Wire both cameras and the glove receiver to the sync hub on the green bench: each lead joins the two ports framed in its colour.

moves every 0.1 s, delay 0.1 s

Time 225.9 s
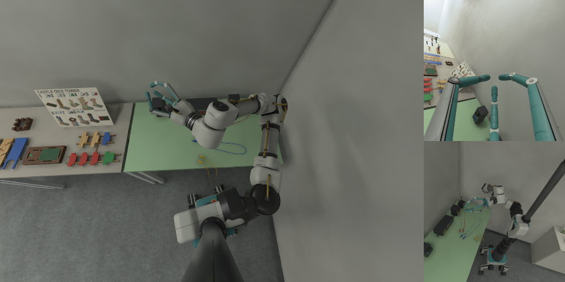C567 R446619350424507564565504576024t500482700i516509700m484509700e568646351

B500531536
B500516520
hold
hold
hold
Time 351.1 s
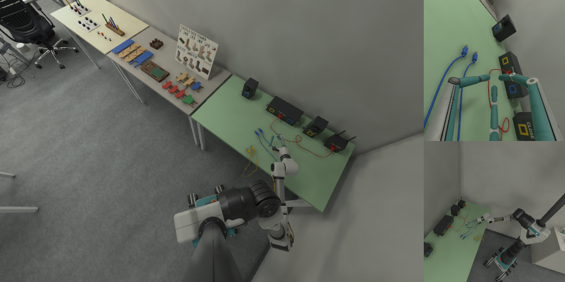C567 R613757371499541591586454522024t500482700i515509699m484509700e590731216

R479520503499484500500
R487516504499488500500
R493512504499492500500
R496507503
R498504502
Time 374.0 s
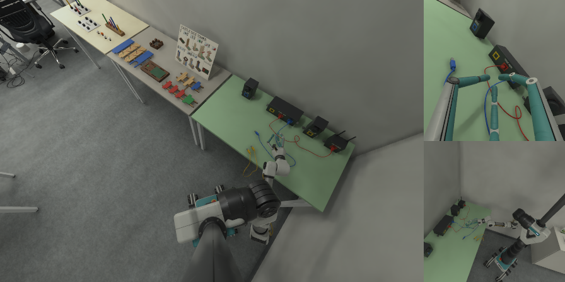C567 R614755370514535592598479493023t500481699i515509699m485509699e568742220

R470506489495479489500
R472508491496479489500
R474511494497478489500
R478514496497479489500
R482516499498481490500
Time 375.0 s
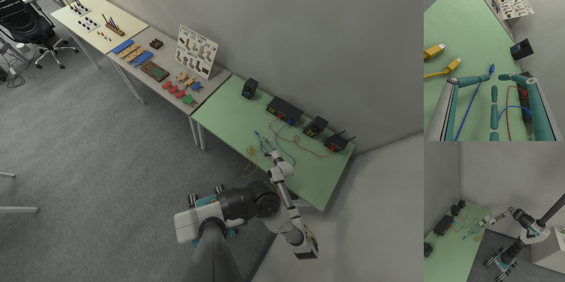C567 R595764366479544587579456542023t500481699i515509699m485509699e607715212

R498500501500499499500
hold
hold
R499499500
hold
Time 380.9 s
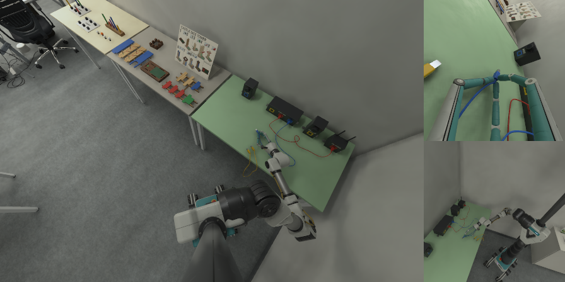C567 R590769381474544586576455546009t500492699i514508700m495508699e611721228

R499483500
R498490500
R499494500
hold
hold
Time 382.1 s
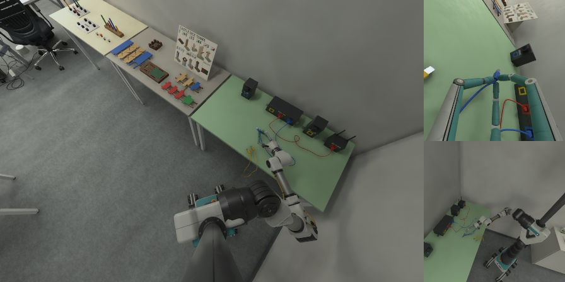C567 R589764381473544586576455546009t500492699i514508700m495508699e610720228

B529524478
B534528474
B539531470
B543535467
B547538464
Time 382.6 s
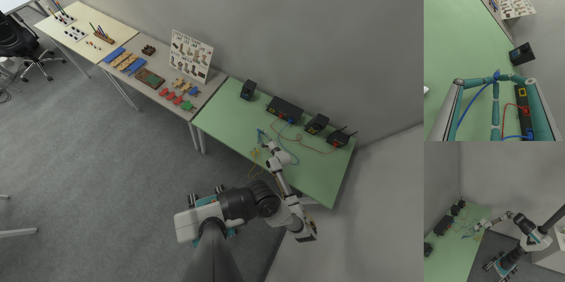C567 R589764381474544586576455546009t500492699i514508700m495508699e610720227

B550541461
B554542459
B556544458
B558546456
B558547455
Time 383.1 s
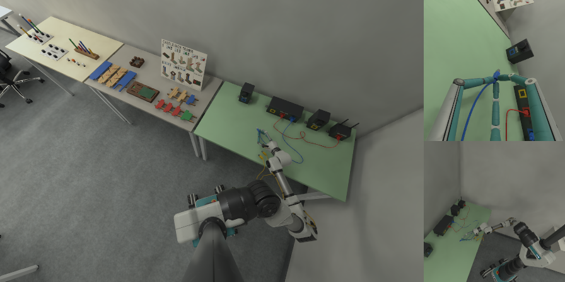C567 R590764381474544586576455546009t500492699i514508700m495508699e611720228

B559547455
B558546456
B558545456
B556544458
B554543459
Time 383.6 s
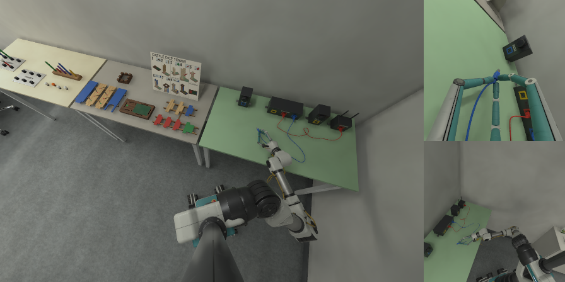C567 R590764381474544586576455546009t500492699i514508700m495508699e612719228

B550541461
B547538464
B543535467
B539531470
B534528474
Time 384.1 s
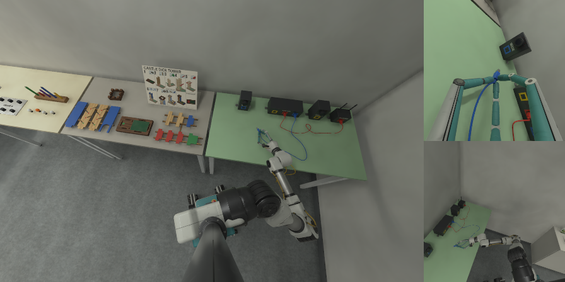C567 R591764381474544586576455546009t500492699i514508700m495508699e613719228

R500499499 B528524478
B522519483
B517514487
B511509491
B505504496
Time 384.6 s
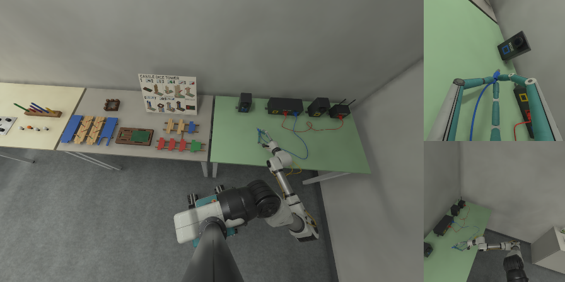C567 R592764381474544586576455546009t500492699i514508700m495508699e614719228

hold
hold
hold
hold
hold
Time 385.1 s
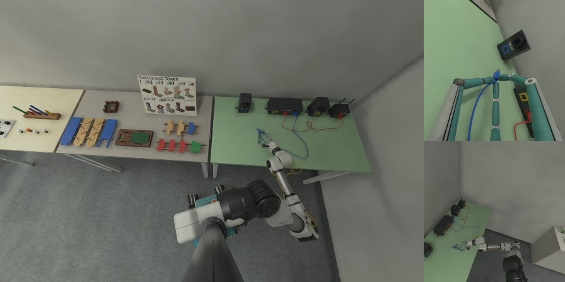C567 R591764381474544586576455546009t500492699i514508700m495508699e612719228

R498491500500502504500
R497485501499504509500
R495479502499506515500
R492477504498507519500
R490479506498507522500
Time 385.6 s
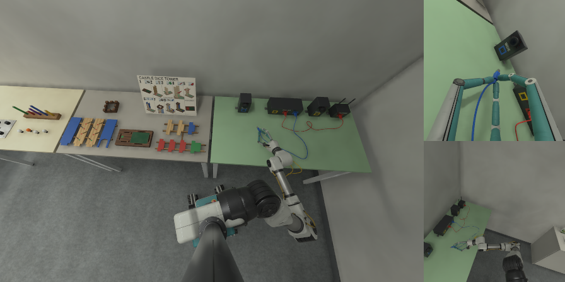C567 R590761381473542586581462544009t500492699i514508700m495508699e611720227

R487482507497507523500
R486485509497507524500
R485488510497508524500
R485491511497507524500
R484494511497507524500
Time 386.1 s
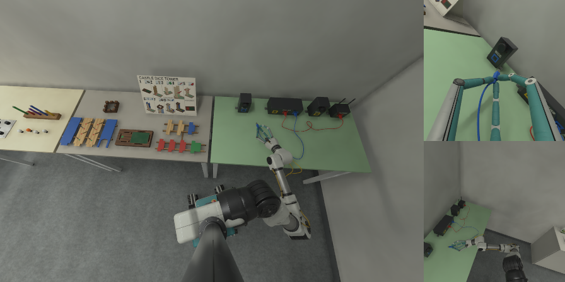C567 R585753385469537588593491536009t500492699i514508700m495508699e606725229

R484496512497506523500
R483498512497506524500
R483499513496506523500
R483501514496506524500
R483501514496505524500
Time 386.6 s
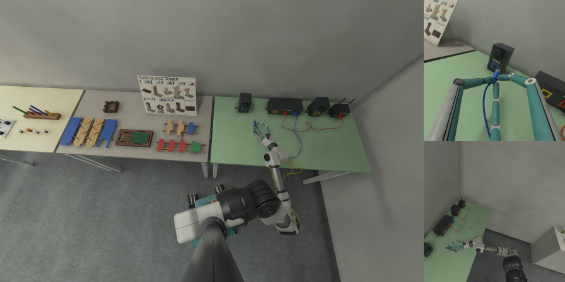C567 R579752390466530589593525527009t500492699i514508700m495508699e597734233

R484503515496505524500
R484504515496504524500
R484505515495504524500
R484506516495504524500
R485508516495504524500
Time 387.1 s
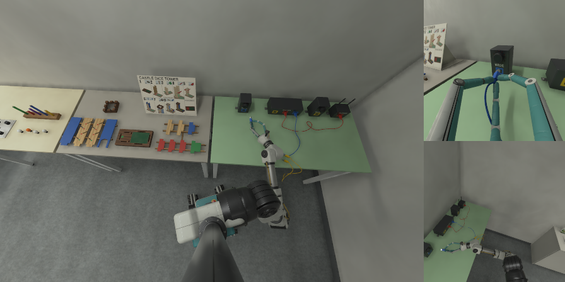C567 R573753396463524590581556518009t500492699i514508700m495508699e589740239

R486509517495503524500
R487510518495503524500
R488511518495503524500
R488513519494502524500
R490514520494502523500
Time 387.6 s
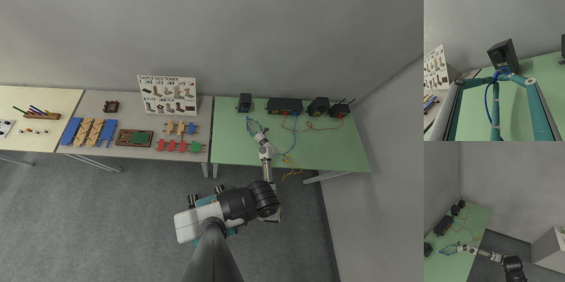C567 R567757403460517590558581509009t500492699i514508700m495508699e582745246

R491515520494502523500
R494515518495501521500
R496513516496501517500
R498509512497501512500
R499507508498501508500
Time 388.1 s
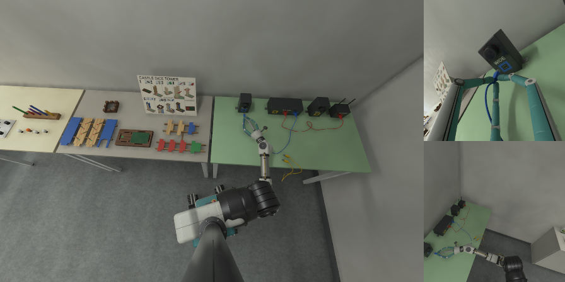C567 R564763411458512590530595502009t500492699i514508700m495508699e579747255

R499503504498500505500
R499501501
hold
hold
hold
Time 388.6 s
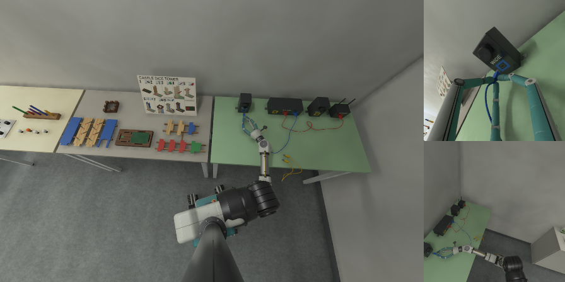C567 R564765413457511590522597499009t500492699i514508700m495508699e578747257

hold
R500499499501500500500
hold
hold
R499498499
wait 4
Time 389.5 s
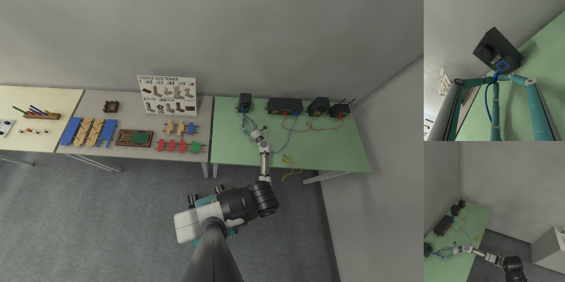C567 R564765413457510590522597500009t500492699i514508700m495508699e578747257

R500497498
hold
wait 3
R501500504
R503501509
R504502513
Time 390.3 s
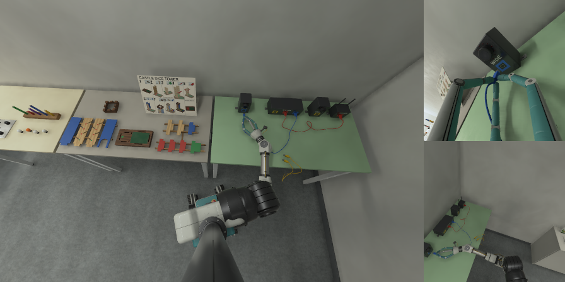C567 R564765413457510590522597500009t500492699i514508700m495508699e578747257

R504502512501500500500
R502502510
R501501508
R499501506
R497500504
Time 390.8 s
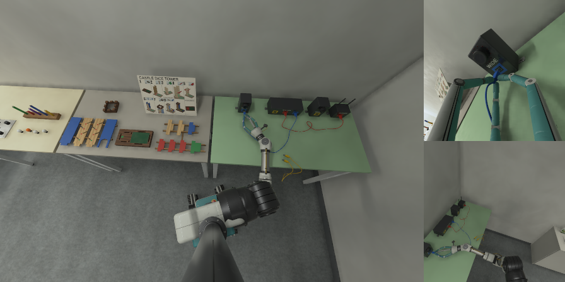C567 R565766418457509590522598500009t500492699i514508700m495508699e578747263

R496500503
R496499503
R496500503
R496500503
R496500502
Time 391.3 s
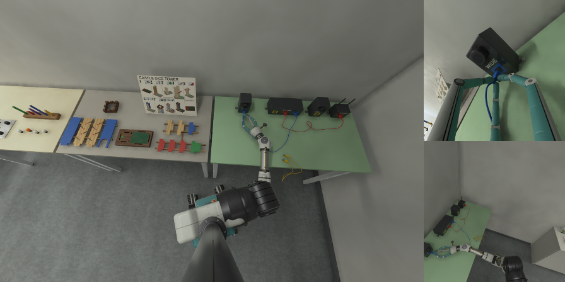C567 R565767420457509590522598500009t500492699i514508700m495508699e577747265

R497500502
R498499502
R499499503
R499498503500502500500
R499498503500504500500
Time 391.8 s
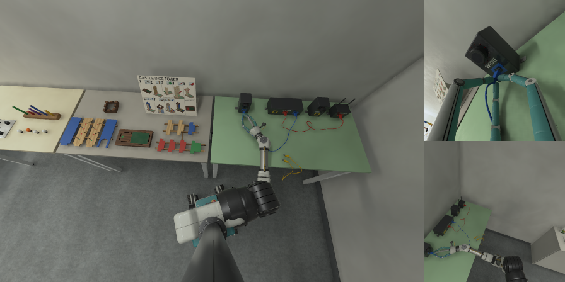C567 R564768421457509590522598500009t500492699i514508700m495508699e577747266

R499497503500508500500
R499497503500511500500
R498497502500514500500
R497497500500515500500
R496497500501516500500
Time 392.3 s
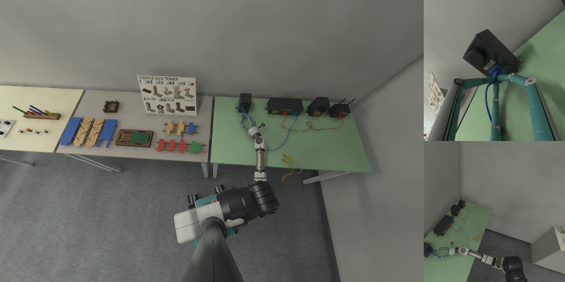C567 R564768423466510594522598498009t500492699i514508700m495508699e571749264

R496497500501516500500
R496496500501516500500
R496497500501515500500
R497497501500511500500
hold
